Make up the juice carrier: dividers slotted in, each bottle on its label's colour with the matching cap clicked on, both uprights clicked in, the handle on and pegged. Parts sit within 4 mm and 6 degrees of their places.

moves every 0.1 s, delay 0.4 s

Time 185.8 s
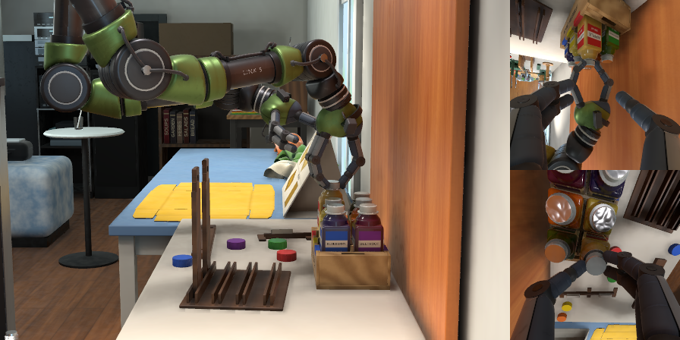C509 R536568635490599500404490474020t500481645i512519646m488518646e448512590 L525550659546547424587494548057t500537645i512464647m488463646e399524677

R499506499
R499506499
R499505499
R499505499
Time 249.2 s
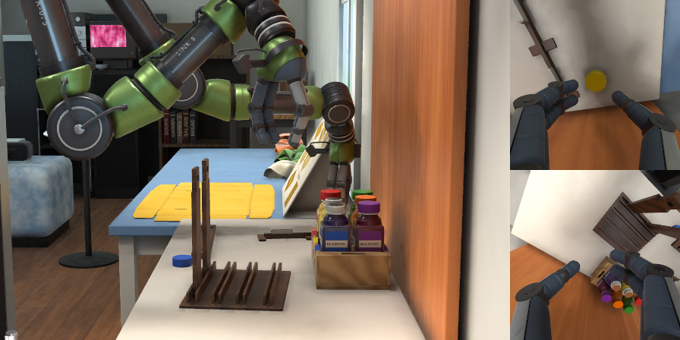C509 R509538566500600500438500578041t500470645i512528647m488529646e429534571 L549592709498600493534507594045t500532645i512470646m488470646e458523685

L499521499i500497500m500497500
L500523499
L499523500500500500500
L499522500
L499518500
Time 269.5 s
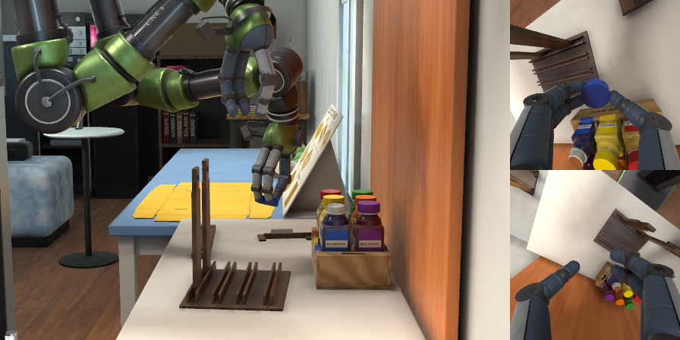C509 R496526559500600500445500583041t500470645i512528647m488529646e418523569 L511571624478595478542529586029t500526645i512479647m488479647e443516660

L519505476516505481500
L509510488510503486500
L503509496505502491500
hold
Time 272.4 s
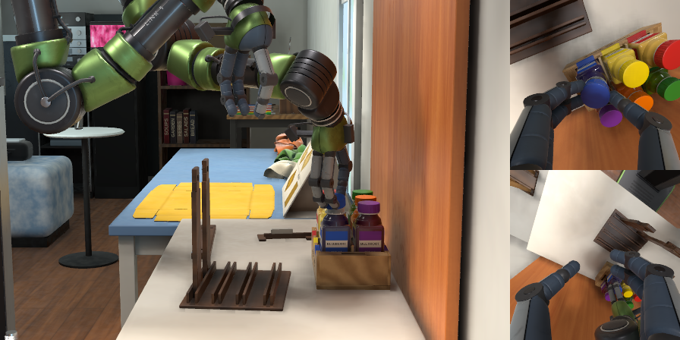C509 R496526558500600501445499583041t500470645i512528647m488529646e418523569 L534569605508599512552486584029t500525645i512479647m488479647e456502639

L499500503494500503500
L501500502493500504500
L502500501492500504500
L502500501492500505500
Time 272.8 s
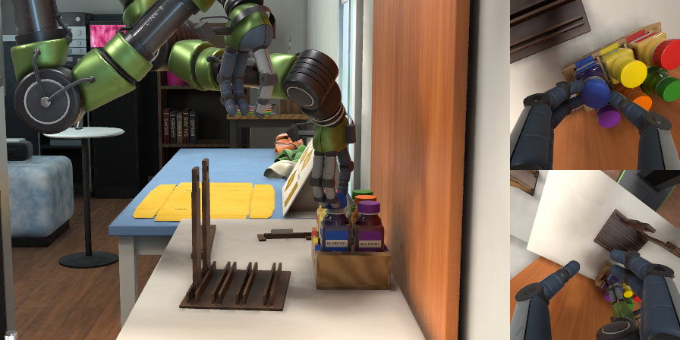C509 R496526558500600501445499583041t500470645i512528647m488529646e418523569 L534570606506599510552488585029t500525645i512479647m488479647e456502640

L500501502492500505500
L499502502492500505500
L498503502493500504500
L498503501
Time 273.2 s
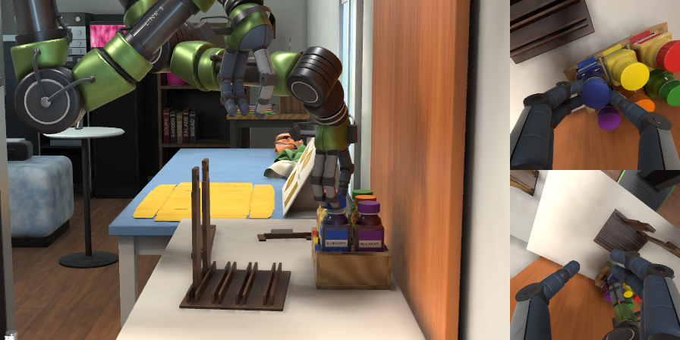C509 R496526558500600501445499583041t500470645i512528647m488529646e418523569 L534570606502600503552496585029t500525645i512479647m488479647e457503642

hold
hold
Lt500480493m500518493
hold
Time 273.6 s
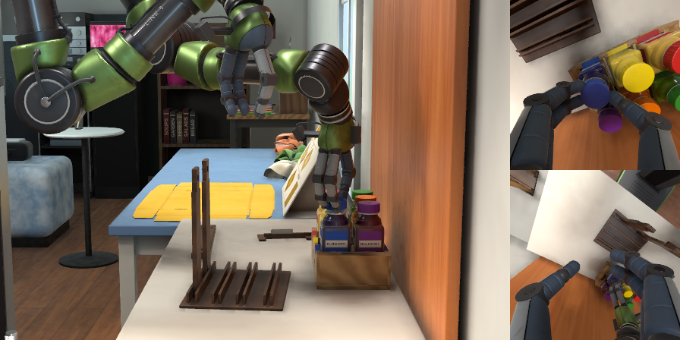C509 R496526558500600501445499583041t500470645i512528647m488529646e418523569 L534571606497600495552506585029t500525645i512479647m488479647e457504644

hold
L499500501t500473489i500524490m500523490
L499502501t500471488i500525490m500525490
L499504501t500470487m500525489
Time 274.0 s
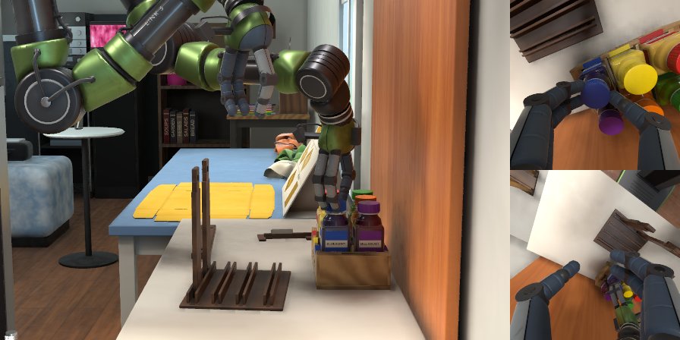C509 R496526558500600501445499583041t500470645i512528647m488529646e418523569 L534571606496600494552507585029t500526645i512479647m488479646e457504644

L499506501
L499507501
L499508501
L499510501
L499512501
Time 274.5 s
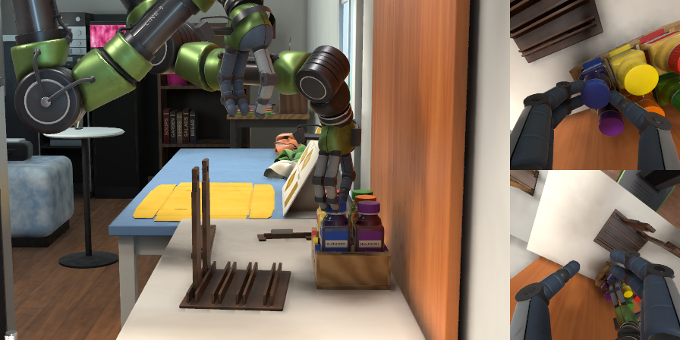C509 R496526558500600501445499583041t500470645i512528647m488529646e418523569 L534572606497600494552507585029t500525644i512479646m488479646e457503644

L499514501
L498515501t500470487m500524491
L498517502
L500500500500500500500
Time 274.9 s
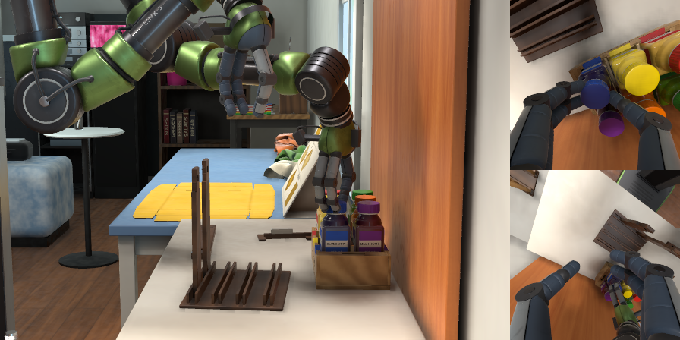C509 R495526559500600501445500583041t500470645i512528647m488529646e418523569 L534572606497600494552507585028t500525644i512479646m488479646e458503644

hold
hold
L500501500
hold
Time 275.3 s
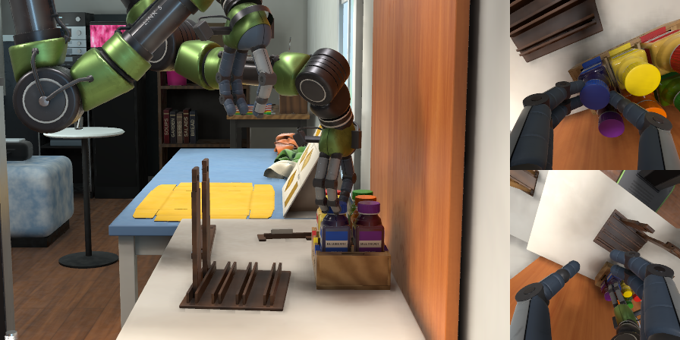C509 R495526559500600500445500583041t500470645i512528647m488529646e418523569 L535573606497600494552507585028t500524644i512479646m488479646e458502644

hold
L498499501
L499497500
hold
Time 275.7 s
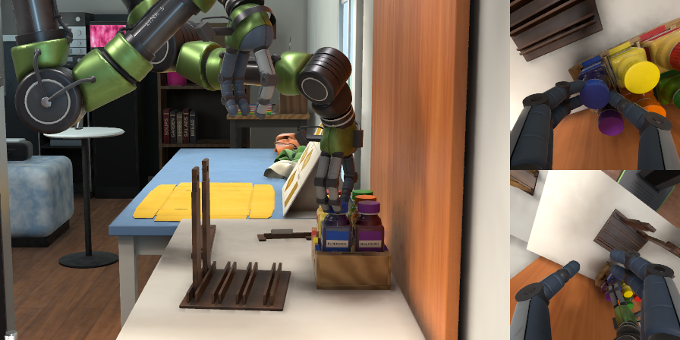C509 R496526558500600501445499583041t500470645i512528647m488529646e418524569 L535572605497600494552507585028t500524644i512478646m488479646e458503644

L500497500
hold
hold
hold
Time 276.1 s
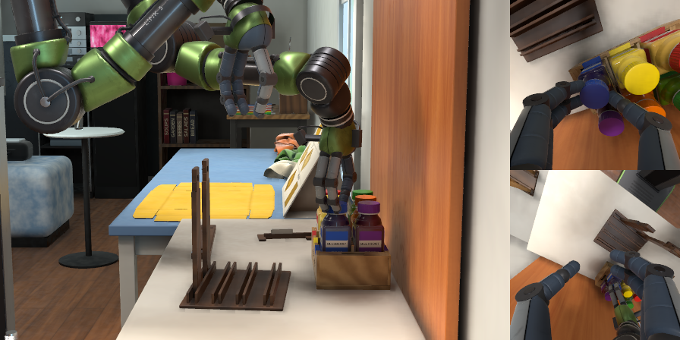C509 R496526558500600501445500583041t500470645i512528647m488529646e418524569 L535572605497600494552507585029t500524644i512478647m488478646e458503644

Lt500485495i500514496m500513496
L499499501t500501500i500501500m500501500
Lt500501500i500499500m500499500
Lt500502500i500497500m500497500
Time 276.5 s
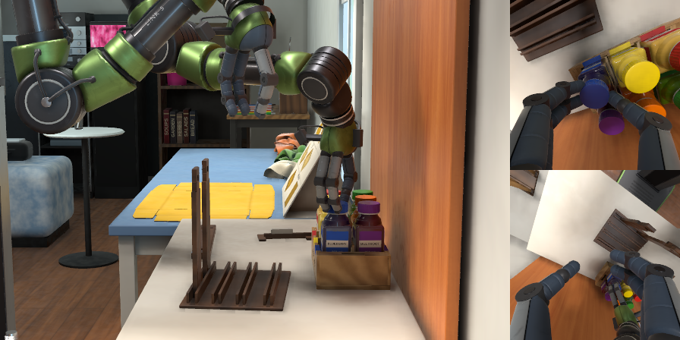C509 R496526558500600501445499583041t500470645i512528647m488529646e418524569 L535572605497600494552507585029t500524644i512478647m488478647e458503644

Lt500502500i500497500m500497500
hold
hold
hold
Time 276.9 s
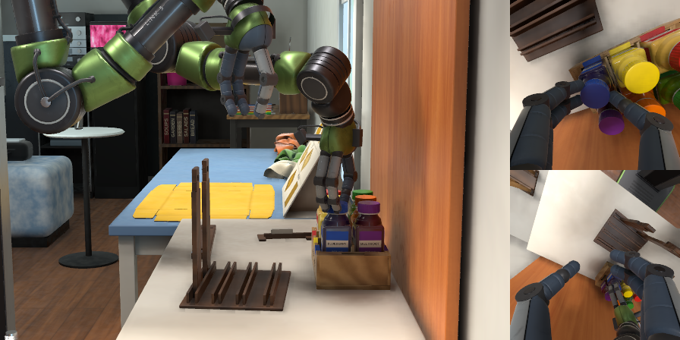C509 R496526558500600501445499583041t500470645i512528647m488529646e418523569 L535572605497600494552507585033t500527644i512477647m488477647e458503644

L499494501
L499484501
L498473503498503502500
L496465505494509504500
L489459512490516506500i500497499m500497499
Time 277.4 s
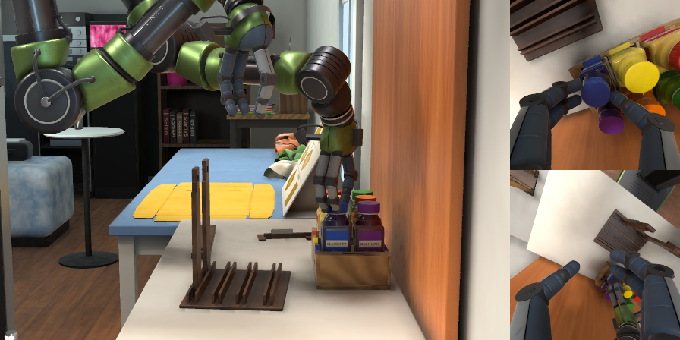C509 R496526558500600501445499583041t500470645i512528647m488529646e418523569 L535572605497600494552507585037t500529644i512474647m488474647e458503644

L480455522486523506500t500500501m500497500
L466452530483528504500
L453454535481531501500i500499500m500499500
L439459532479531497500
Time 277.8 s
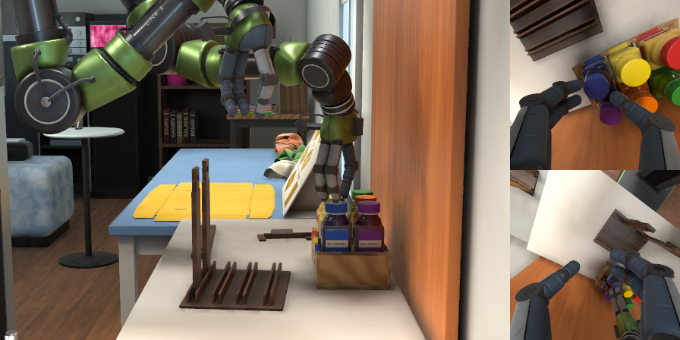C509 R496526558500600501445499583041t500470645i512528647m488529646e418523569 L535564606494599491556510582037t500529644i512474647m488474647e456505647

L427467525478530494500t500501500
L419475513477529491500
L414483501478528488500
L414491489480528486500
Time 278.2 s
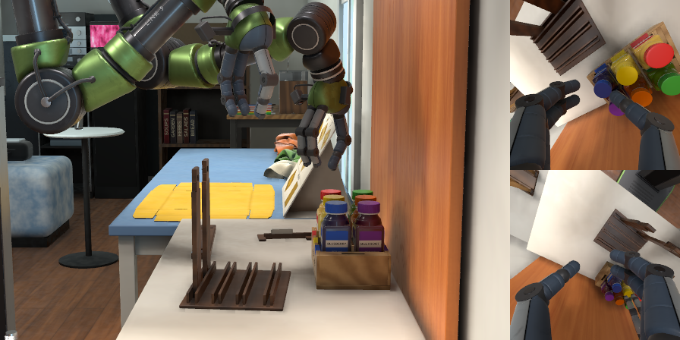C509 R496526558500600501445499583041t500470645i512528647m488529646e418523569 L525550614486596477576526560040t500529645i512472646m488472647e444516660

L416497479483529485500
L427502475489529485500
L443506476496529487500
L462509482501525491500
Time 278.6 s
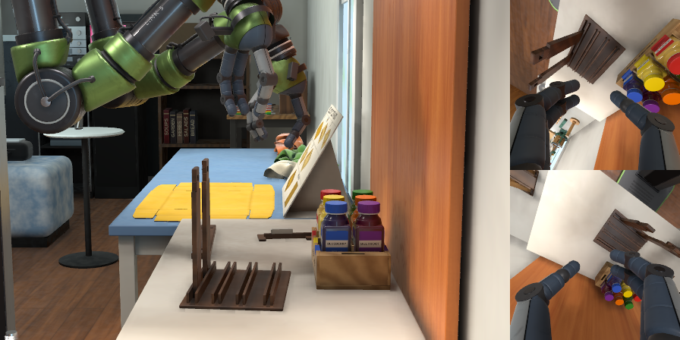C509 R496526559500600501445499583041t500470645i512528647m488529646e418523569 L501543617486590459592527528041t500530645i512471646m488472647e420524673

L479510489504518495500
L491509495503511498500
L496506498502506499500
hold
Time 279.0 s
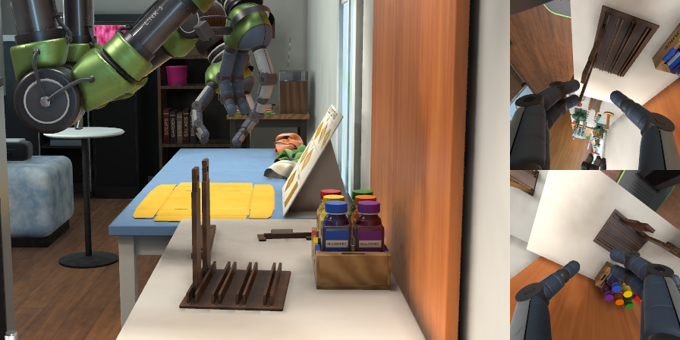C509 R496526559500600501445500583041t500470645i512528647m488529646e418523569 L479543610486588454599513496041t500530645i512471646m488472647e404524683

hold
hold
hold
hold
